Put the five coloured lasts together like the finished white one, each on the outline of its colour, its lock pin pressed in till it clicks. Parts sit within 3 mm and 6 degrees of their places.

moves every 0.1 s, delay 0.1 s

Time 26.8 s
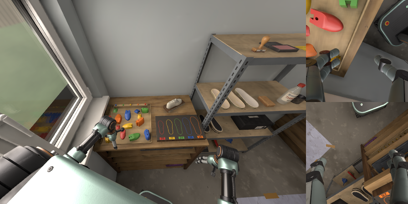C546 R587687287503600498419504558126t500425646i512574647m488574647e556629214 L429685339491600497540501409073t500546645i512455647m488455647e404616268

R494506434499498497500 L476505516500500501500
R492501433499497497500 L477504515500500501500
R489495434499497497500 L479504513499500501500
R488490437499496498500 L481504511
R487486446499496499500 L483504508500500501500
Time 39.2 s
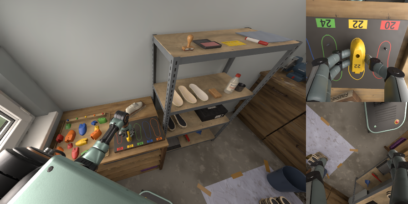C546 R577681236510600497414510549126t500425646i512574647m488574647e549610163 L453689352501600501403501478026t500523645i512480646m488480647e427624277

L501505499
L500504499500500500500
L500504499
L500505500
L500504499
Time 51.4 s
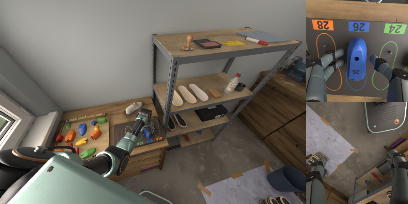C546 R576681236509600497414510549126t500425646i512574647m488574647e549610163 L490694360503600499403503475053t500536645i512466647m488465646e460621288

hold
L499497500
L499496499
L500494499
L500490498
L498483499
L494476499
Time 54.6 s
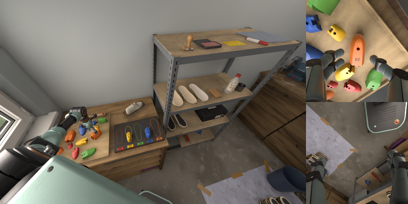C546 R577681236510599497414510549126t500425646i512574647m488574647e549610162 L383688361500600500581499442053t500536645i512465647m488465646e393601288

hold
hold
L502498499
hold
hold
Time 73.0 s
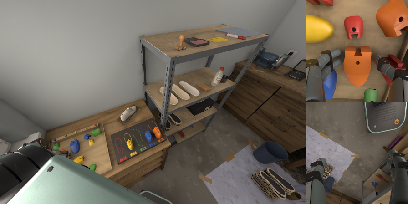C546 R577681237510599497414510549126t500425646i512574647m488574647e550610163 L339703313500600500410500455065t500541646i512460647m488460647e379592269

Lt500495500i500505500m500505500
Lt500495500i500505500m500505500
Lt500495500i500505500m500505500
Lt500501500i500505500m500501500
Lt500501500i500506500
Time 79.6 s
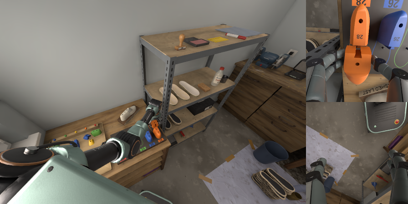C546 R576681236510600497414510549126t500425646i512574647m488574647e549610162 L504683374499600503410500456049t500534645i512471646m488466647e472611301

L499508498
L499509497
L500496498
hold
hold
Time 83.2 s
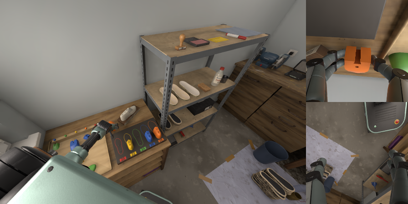C546 R577681236510600497414510549126t500425646i512574647m488574647e549610162 L414700371485587546409506460047t500534645i512471646m488467647e410619272

hold
hold
hold
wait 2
L502499499
hold
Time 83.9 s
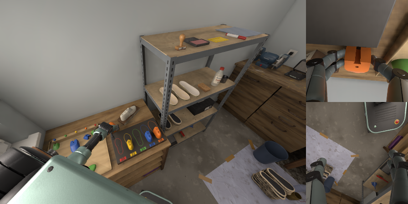C546 R577681236510600497414510549126t500425646i512574647m488574647e549610163 L415703372485587546409506460047t500534645i512471646m488467647e411619273

hold
hold
L500499500
L500501500
L500503499
L500503499
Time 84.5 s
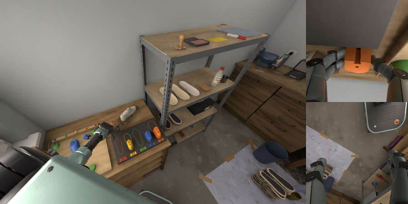C546 R577681236510600497414510549126t500425646i512574647m488574647e549610163 L415704372485587546409506460047t500534645i512471646m488467647e412620273

L500503499
L501503499i500521495m500523493
L500498499
hold
L500499499
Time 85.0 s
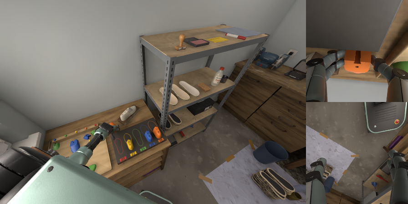C546 R577681237510600497414510549126t500425646i512574647m488574647e549610163 L415704372485587546409505460047t500534645i512471647m488468647e413620274

hold
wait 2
Lt500476493i500519495m500520494
Lt500489498i500509498m500509498
Lt500501500i500499500m500499500
Lt500502500i500498500m500498500
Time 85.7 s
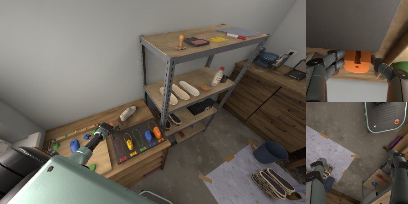C546 R577681236510600497414510549126t500425646i512574647m488574647e549610163 L415704372485587546409505460050t500535645i512470647m488466647e413620273

Lt500502500i500497500m500497500
Lt500503500i500497500m500497500
Lt500509500i500488500m500491500
Lt500510500i500487500m500491500
Lt500506500
hold
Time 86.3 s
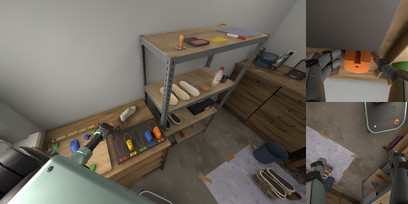C546 R577681236510600497414510549126t500425646i512574647m488574647e549610163 L415704372485587546409506460072t500545645i512457647m488457647e413620273

hold
L501498499
L501496498
L501494496
L502491494
L503487493
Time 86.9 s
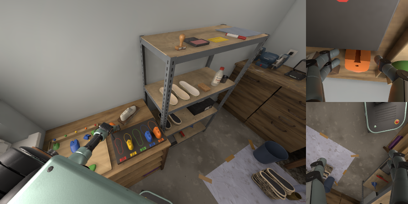C546 R577681236510600497414510549126t500425646i512574647m488574647e549610163 L415703371485587546409505460073t500545645i512455647m488456647e412620272

L503484492
L503482491
L503480489
L503481490
L503485492
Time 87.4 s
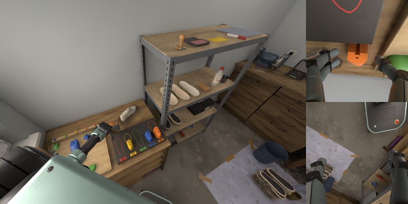C546 R577681237510600497414510549126t500425646i512574647m488574647e549610163 L417694366485587547409506460073t500545645i512455647m488456647e405617266

L502490495
hold
hold
hold
hold
L498495492500498500500t500499500i500501500m500501500
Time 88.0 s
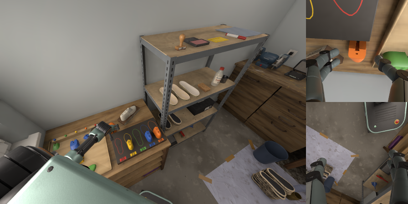C546 R577681237510600497414510549126t500425646i512574647m488574647e549610163 L417691365485587546409505460073t500545645i512455647m488456647e403616265

L495492486500497501500t500493500i500505500m500505500
L496493488500497501500t500498500i500502500m500502500
Lt500492500i500506500m500506500
Lt500502500i500499500m500499500
Li500499500
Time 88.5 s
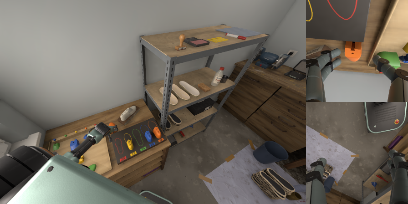C546 R577681237510600497414510549126t500425646i512574647m488574647e550610163 L416689361482587546410505456065t500541645i512459647m488459647e400614263

hold
hold
B501504497
B504516487
B507530476
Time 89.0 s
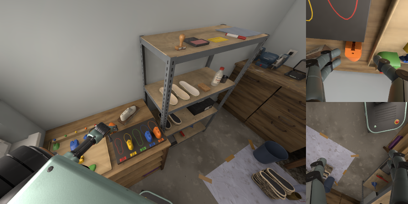C546 R576681237509600497414509549126t500425646i512574647m488574647e547610164 L415689361482587546410505456068t500543645i512458647m488458647e398614265

L496502503500500499500 B509537471
L494504504 B508533474
B505519486
hold
hold
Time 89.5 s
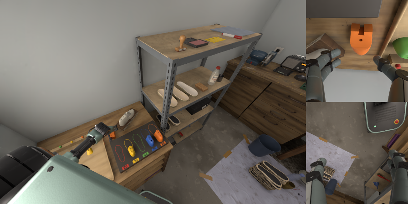C546 R579680235511599497414511549126t500425646i512574647m488574647e554610160 L418691360484588545410506456068t500543645i512458647m488458647e404614260

hold
hold
hold
hold
hold
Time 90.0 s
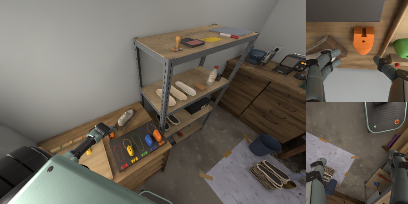C546 R576681237509600498414509549126t500425646i512574647m488574647e548610164 L415689361483587546410505456068t500543645i512458647m488458647e398614264

hold
hold
hold
L500501498495500498500
L498504499490499496500
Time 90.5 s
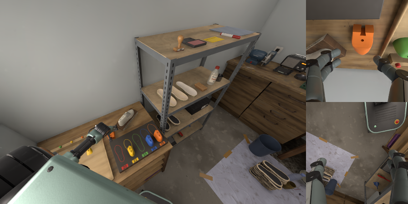C546 R576681237510600497414510549126t500425646i512574647m488574647e549610163 L415689361483587546410505456068t500543645i512458647m488458647e399614263

L498505499485499494500
L499506498481499493500
L500506498479499492500
L501506497480499492500
L500505497483499493500
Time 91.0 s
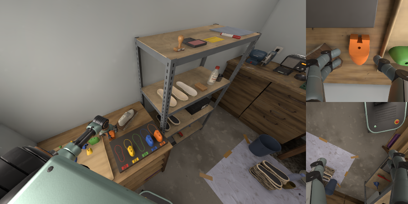C546 R577681236510599497414510549126t500425646i512574647m488574647e550610163 L415693359492598519411502454068t500543645i512458647m488458647e402613274

L500504497487500494500
L500501498493500497500
hold
L500499499
L501499499500500500500
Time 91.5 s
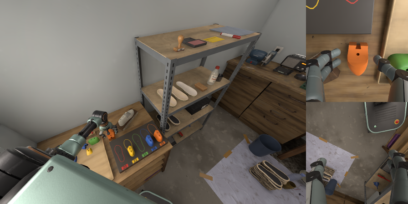C546 R577681236510600497414510549126t500425646i512574647m488574647e549610162 L415695358500600500412500453068t500543645i512458647m488458647e405613282

hold
L500500500
L500506500
L500513500
L500517499
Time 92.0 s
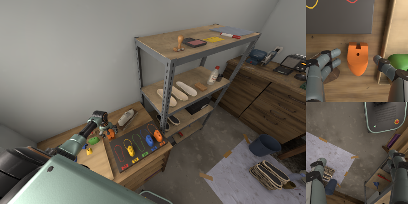C546 R577681236510600497414510549126t500425646i512574647m488574647e549610163 L415696358500600500412500453068t500543645i512458647m488458647e406614283

L500517499
L500513499
L500509499
L500504499
hold
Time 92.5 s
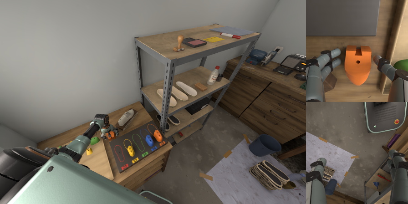C546 R577681236510600497414510549126t500425646i512574647m488574647e549610163 L415704358500600500412500453068t500543645i512458647m488458647e411615285

hold
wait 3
L499499500
hold
hold
hold
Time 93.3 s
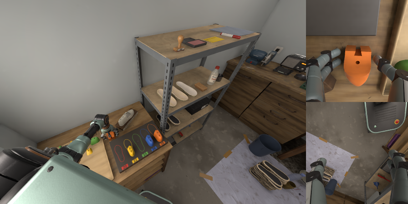C546 R577681236510600497414510549126t500425646i512574647m488574647e549610163 L415704358500600500412500453068t500543645i512458647m488458647e411615285

Lt500495500i500505500m500505500
hold
Lt500495500i500505500m500505500
Lt500495500i500505500m500505500
Lt500495500i500505500m500505500
Lt500495500i500505500m500505500
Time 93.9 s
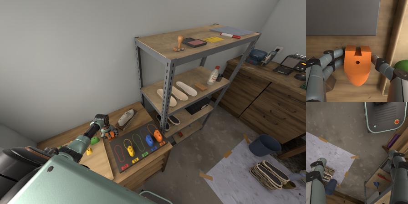C546 R577681236510600497414510549126t500425646i512574647m488574647e549610163 L415704358500600500412500453056t500537645i512464647m488464647e411615285

Lt500501500i500505500m500501500
Li500505500
Li500506500
Lt500494499i500503499m500504499
Lt500483497i500510498m500512498
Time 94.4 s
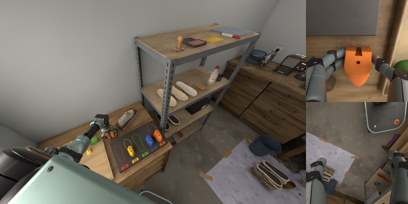C546 R577681236510600497414510549126t500425646i512574647m488574647e549610163 L415704358500600500412500453054t500538646i512470647m488465647e411615285

Lt500473493i500517495m500519496
L501496499t500472491i500520494m500521495
L501491499t500472491i500522493m500523494
L501484498
L503476495
